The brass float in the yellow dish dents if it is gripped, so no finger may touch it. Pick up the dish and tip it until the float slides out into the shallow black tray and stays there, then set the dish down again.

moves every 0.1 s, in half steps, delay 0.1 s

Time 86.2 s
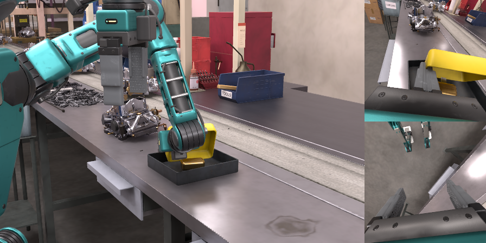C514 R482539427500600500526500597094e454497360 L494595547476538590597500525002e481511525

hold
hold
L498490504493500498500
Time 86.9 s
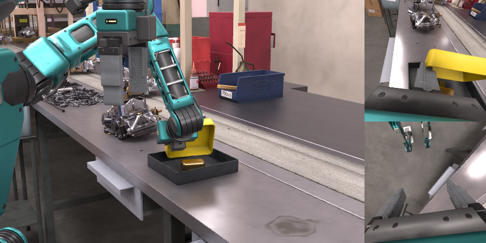C514 R482539427500600500526500597094e454497360 L494590549477552583597500526002e468504536

L495472515467500490500e411474550
L498476510465500491500
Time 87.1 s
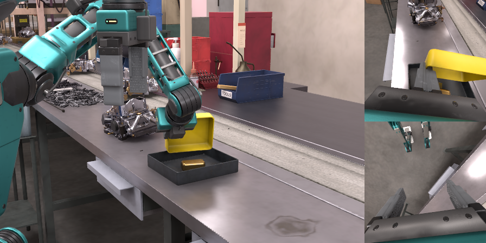C514 R482539427500600500526500597094e454497360 L493587551480563575597500526002e458501542

L503482503465498491500
L507484493467496490500
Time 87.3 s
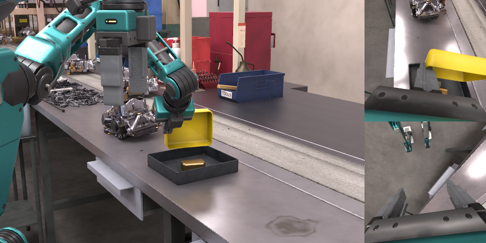C514 R482539427500600500526500597094e454497360 L493584551482574565597501526002e449500546

L514488482467494490500
L519492470467494490500
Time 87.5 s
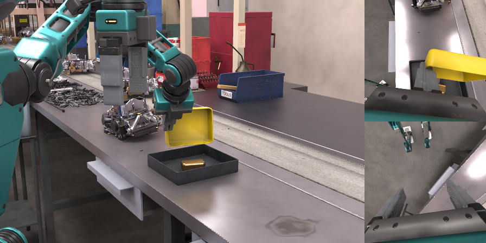C514 R482539427500600500526500597094e454497360 L494583550484582555596500528002e444501548

L525494462467494490500
L527496452465494488500
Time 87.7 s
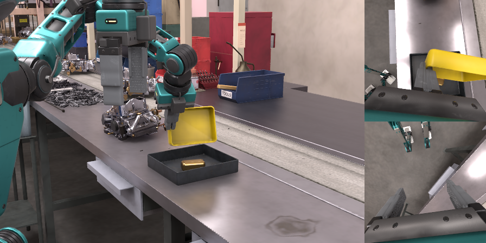C514 R482539427500600500526500597094e454497360 L496582546486589543595500530002e442503550

L530500444465492488500
L535502437467492487500
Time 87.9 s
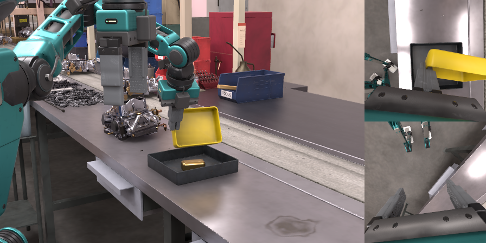C514 R482539427500600500526500597094e454497360 L499582541490595530595500532002e441506552

L538508431467494487500
L539518427467494487500e516538512
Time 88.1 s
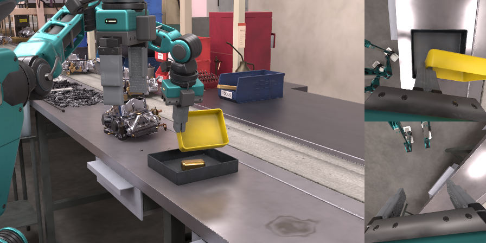C514 R482539427500600500526500597094e454497360 L503582533494598517594500535002e443510554

L541528426467494487500e521544511
L540536424465494485500e521554511
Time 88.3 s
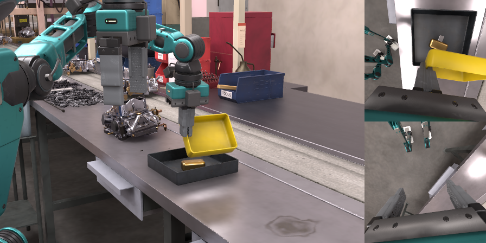C514 R482539427500600500525500597094e454497360 L508585525498600504593500537002e445515555

L540540424467494484500e518556511
L538536426467494484500e519554507
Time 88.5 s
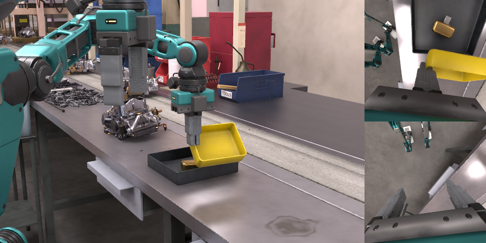C514 R482539427500600500526500597094e454497360 L512589517504600491592500539002e447521556

L537532427467494484500e517546504
L535528431467492484500e513536502
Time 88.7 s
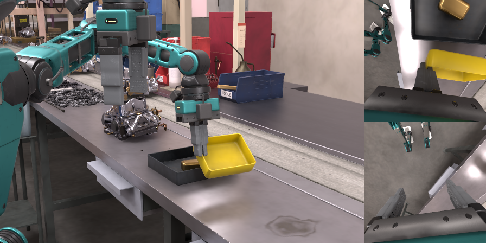C514 R482539427500600500525500597094e454497360 L516593508510597479591500541002e449526557

L532524437467492484500e508526500
L527522443466494483500e504530502
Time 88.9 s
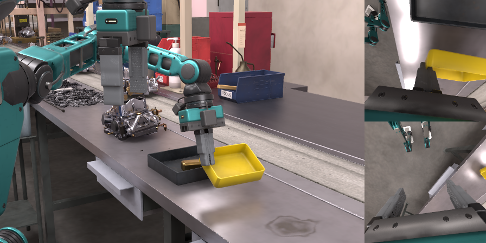C514 R482539427500600500526500597094e454497360 L520596501516593467590500544002e450529557

L525522450467494481500
L519524461468494483500
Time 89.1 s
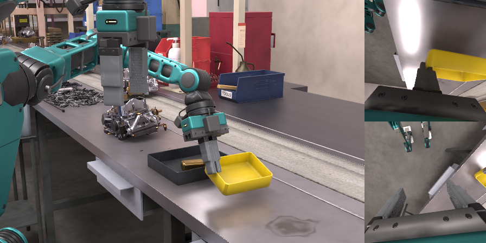C514 R482539427500600500526500597094e454497360 L523598495523587456589500546002e450532557

L512526471471496483500
L508528482480496486500
